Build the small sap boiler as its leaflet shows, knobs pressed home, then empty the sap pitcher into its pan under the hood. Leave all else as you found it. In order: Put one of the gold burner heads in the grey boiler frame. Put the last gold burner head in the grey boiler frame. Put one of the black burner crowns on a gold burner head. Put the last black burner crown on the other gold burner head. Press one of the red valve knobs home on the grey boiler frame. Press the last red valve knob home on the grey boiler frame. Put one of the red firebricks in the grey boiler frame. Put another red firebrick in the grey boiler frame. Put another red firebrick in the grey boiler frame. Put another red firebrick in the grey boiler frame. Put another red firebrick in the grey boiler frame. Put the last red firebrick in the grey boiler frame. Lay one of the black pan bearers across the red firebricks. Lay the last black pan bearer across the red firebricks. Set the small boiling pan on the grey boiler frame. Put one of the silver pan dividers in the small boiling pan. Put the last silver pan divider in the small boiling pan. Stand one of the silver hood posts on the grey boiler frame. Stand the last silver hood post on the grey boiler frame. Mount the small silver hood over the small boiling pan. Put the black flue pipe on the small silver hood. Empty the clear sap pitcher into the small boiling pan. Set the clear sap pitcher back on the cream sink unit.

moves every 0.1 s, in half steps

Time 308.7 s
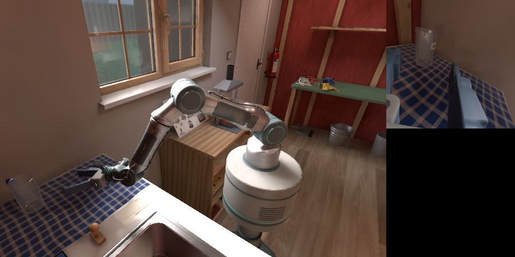C528 R383650418403518518519500598090e501562424

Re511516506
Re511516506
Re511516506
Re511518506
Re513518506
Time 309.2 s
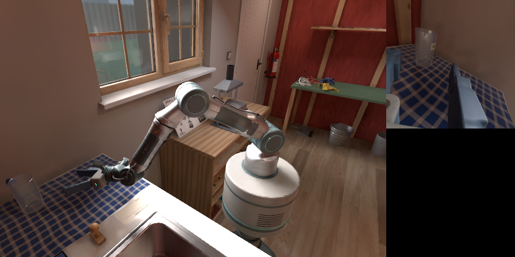C528 R383650418403518518519500598090e505565426

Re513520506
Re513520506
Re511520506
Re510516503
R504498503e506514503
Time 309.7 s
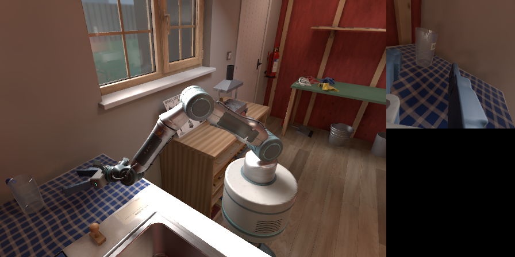C528 R383650418403518518519500598090e509569427

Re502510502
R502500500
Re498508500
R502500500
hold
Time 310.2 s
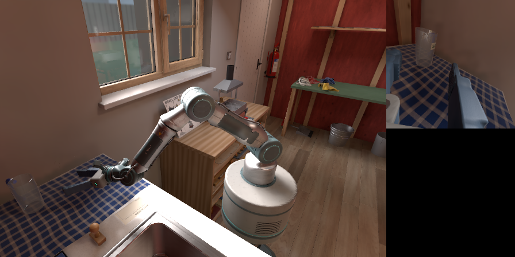C528 R383650418403518519519500598090e510571427

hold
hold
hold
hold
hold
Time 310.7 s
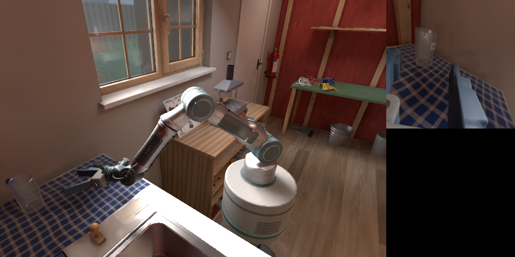C528 R383650418403518519519500598090e510570427

hold
R488492484500498500500
R472488466500496500500
R462486452500496500500
R459484448500494500500
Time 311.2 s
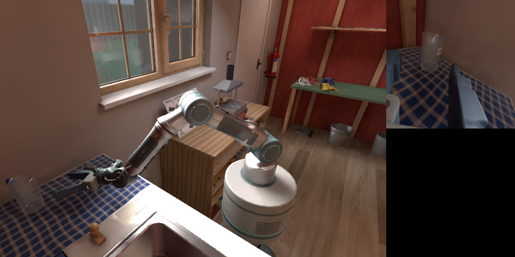C528 R377648410403519516516500599090e508574425

R466484455
R474486466500496500500
R488492482
R499494496
hold
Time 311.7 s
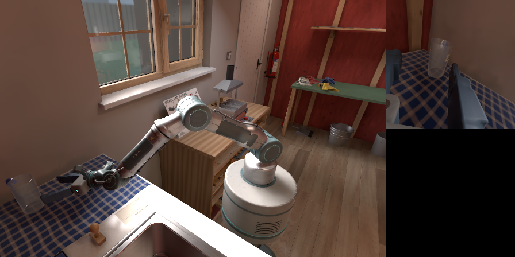C528 R372647404403519514514500599090e507577422

hold
hold
hold
hold
R502498502
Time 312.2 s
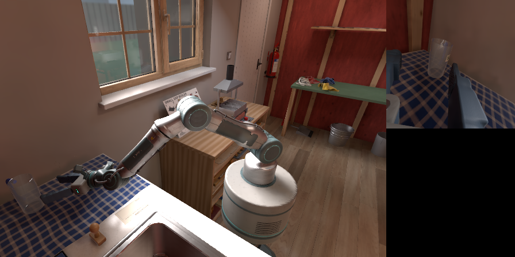C528 R372647404403519514514500599090e507577422

hold
hold
hold
hold
hold
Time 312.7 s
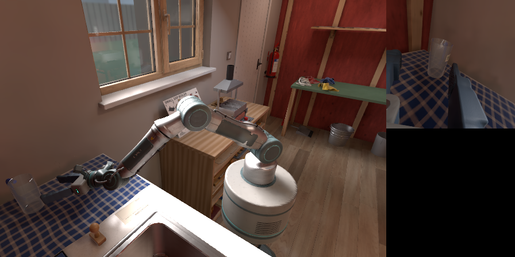C528 R372647404403519514514500599090e506577422

hold
R483508504
R465520507
R448534509
R440536510
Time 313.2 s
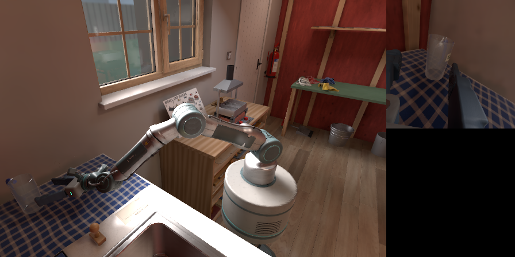C528 R363652405403519514514500599090e502585422

R440532510
R444524511
R446516509
R449512507500498502500
R451510507
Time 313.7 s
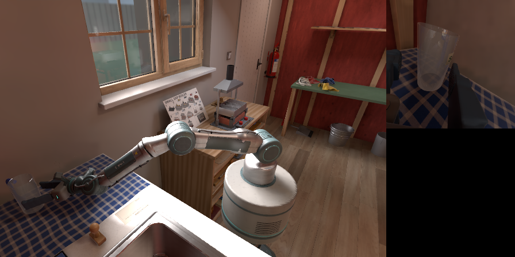C528 R347659408403519514514500599090e493604424

R455508508
R465506503
R478502499
R492498497
hold
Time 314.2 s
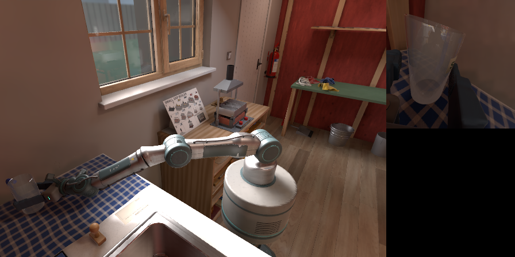C528 R339661408403518514514500599090e490620424

hold
hold
hold
R504496503500500500460
R504496503500500500460
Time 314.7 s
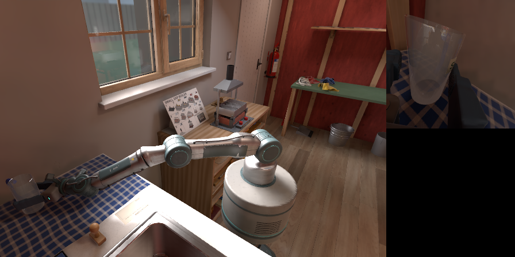C528 R339660408403518513514500599087e490621424

R506496503500500500460
R506498501500500500460
R506498501500500500490
R506498501500500500490
R506492503500500500490
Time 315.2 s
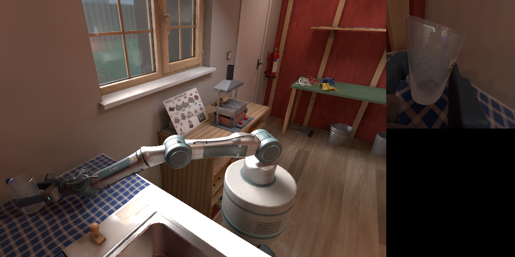C528 R339660408403518514514500599078e490621424

R506480503
R506470503
R508468501
R506476501
hold
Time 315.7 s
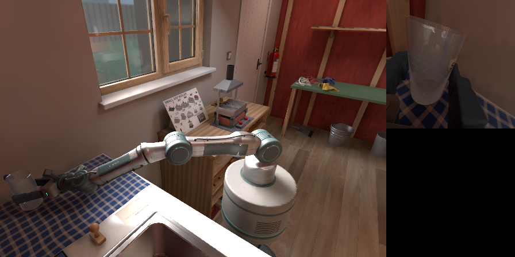C528 R339655408403519513514500599078e490617424

hold
R506496503
hold
hold
hold
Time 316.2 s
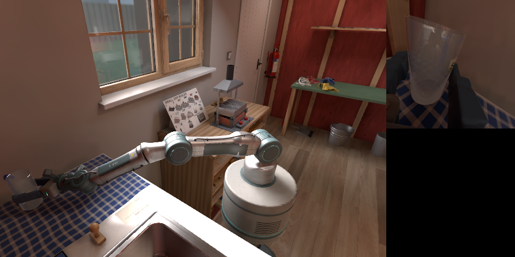C528 R339655408403519513514500599078e490617425

hold
R508496501
hold
R508496501498500502500
R506496503
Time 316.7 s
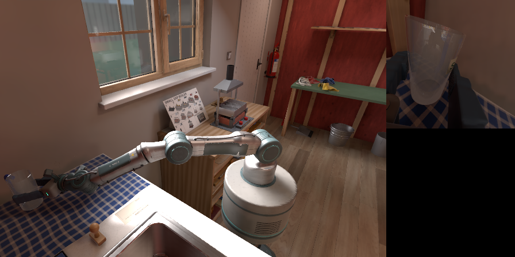C528 R339655408403518513514501599078e491616424

hold
R507496505
R522496519
R540496536
R552496549
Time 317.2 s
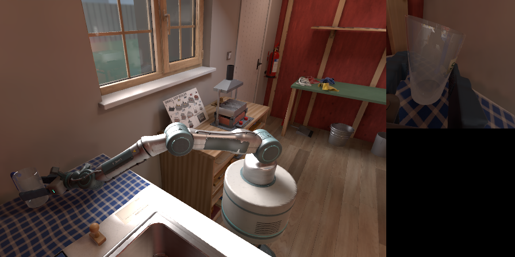C528 R344655412402518513513501599078e492607426

R557498556
R553502554
R544506544
R526516528
R511522512
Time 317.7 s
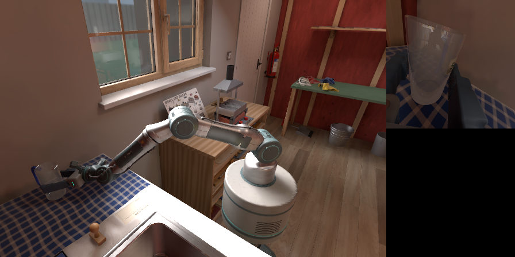C528 R355658423403518513513501599078e496592432

R504522503
R502514500
hold
hold
hold
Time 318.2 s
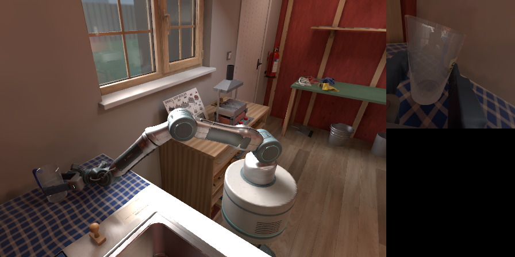C528 R355660423403518513514501599078e495594432

hold
R502500500500500500514
hold
hold
hold
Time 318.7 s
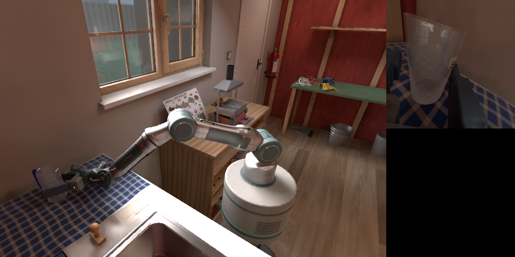C528 R355661423403518513514501599090e495595432

R506494503
R507492505
R520490505
R540488499
R562484492
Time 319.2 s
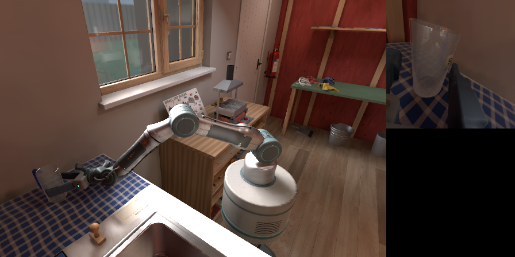C528 R361659423403518513514501599090e497590432

R574476490
R584468489
R590458488
R582458489
R562466492
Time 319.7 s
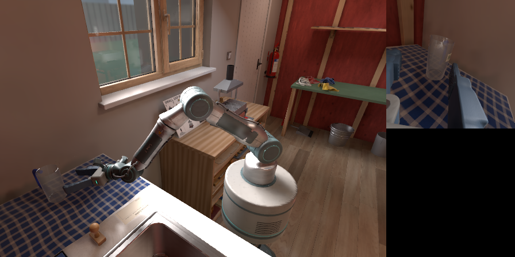C528 R383650420402518513513501599090e509571430

R537480497
R516490498
hold
hold
hold
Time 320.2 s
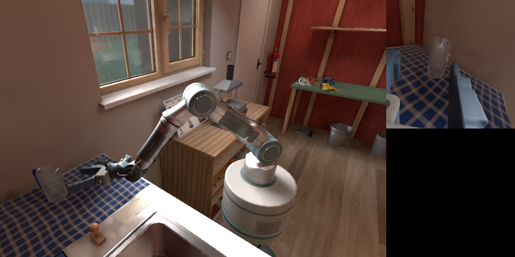C528 R386649420403518513514501599090e512567430

hold
hold
R500496500
hold
hold
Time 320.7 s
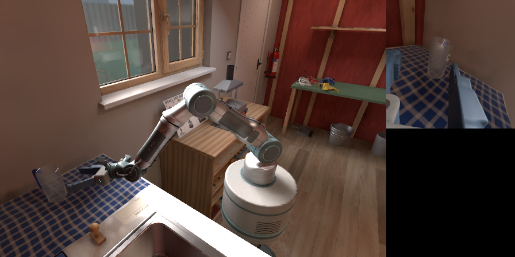C528 R385649419403518513514501599090e512568430

hold
hold
hold
hold
hold
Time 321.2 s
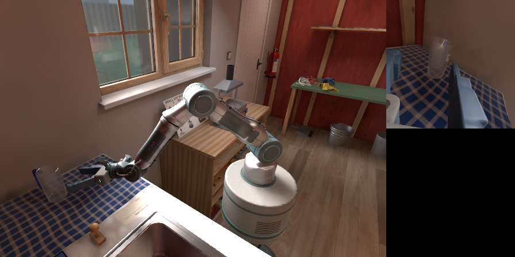C528 R385649419403518513514501599090e512568430

hold
hold
hold
hold
hold
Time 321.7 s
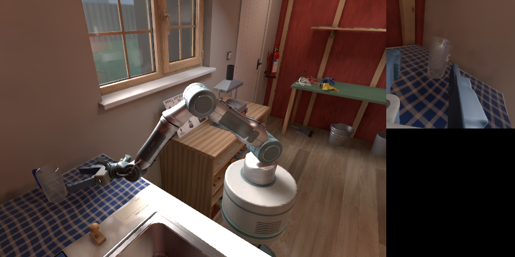C528 R385649419403518513514501599090e512568430

hold
hold
hold
hold
hold
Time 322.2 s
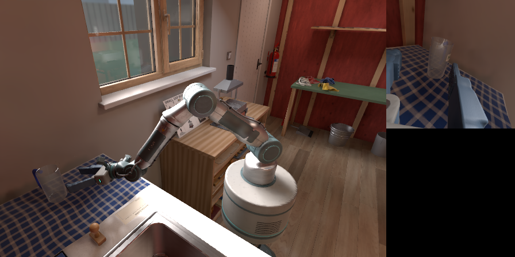C528 R385649419403518513514501599090e512568430

done
